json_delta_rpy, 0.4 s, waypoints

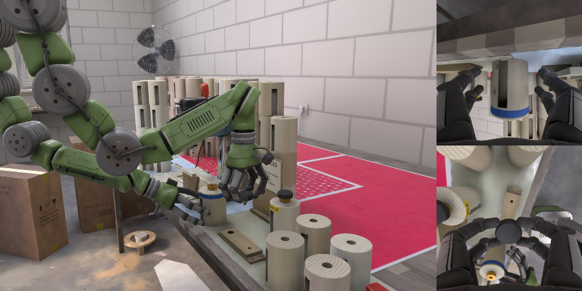R 459 -407 140, 1 0 -100, -100 1 -1, 24, tips 18 -21 130, 18 19 130, -18 18 129, -18 -19 130. L 489 -197 44, 72 -48 -49, 56 83 1, 98, tips 19 57 146, 18 -57 147, -18 -57 147, -18 57 147. Base. Camera -152 -965 466, 67 71 -22, 72 -69 -2

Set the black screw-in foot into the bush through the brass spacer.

{"right": {"position": {"x": 38.0, "y": 111.7, "z": 10.5}, "rotation": {"roll": 0.1, "pitch": 0.7, "yaw": 26.2}, "grip": 0.07, "thumb": {"thumb_x": 0.0, "thumb_y": 3.7, "thumb_z": -1.7}, "index": {"index_x": 0.0, "index_y": -8.6, "index_z": -3.8}, "middle": {"middle_x": 0.0, "middle_y": -7.6, "middle_z": -3.7}, "ring": {"ring_x": 0.0, "ring_y": 8.9, "ring_z": -3.9}}, "left": {"position": {"x": 0.1, "y": 0.1, "z": -0.1}, "thumb": {"thumb_x": 0.0, "thumb_y": 0.0, "thumb_z": -0.1}, "index": {"index_x": 0.0, "index_y": -0.1, "index_z": -0.1}, "middle": {"middle_x": 0.0, "middle_y": -0.1, "middle_z": -0.2}, "ring": {"ring_x": 0.0, "ring_y": 1.0, "ring_z": -0.1}}, "base": {"forward": 0.0, "left": -0.1, "turn_left": 0.0}}
